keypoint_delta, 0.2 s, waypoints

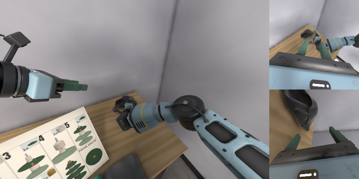R -24 476 493, 14 31 94, 5 -95 30, 100. L -190 160 258, 42 54 73, 87 0 -50, 40. Base. Head -6 34. Camera 1355, 0 57 82, 100 0 0

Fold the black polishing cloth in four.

R499501506501500500502500500 L500500500 B500500500
